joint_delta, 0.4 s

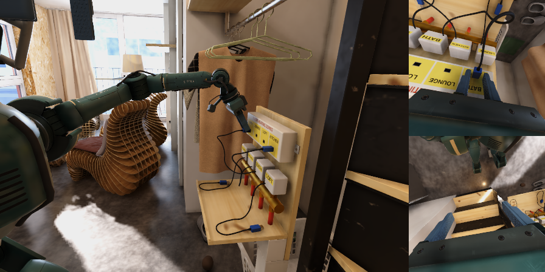R joints 169 29 -122 81 -27 115 -134, 303 -179 1218, 0 0 -100, 0 100 0, 110. L joints 115 40 -113 55 -78 67 -166, 677 374 967, 50 1 -86, -1 100 0, 28. Torso joints 234. Base. Camera 408 -421 1178, 13 95 -29, 99 -13 3

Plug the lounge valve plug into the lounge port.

L600619469716461528592500 B500500500
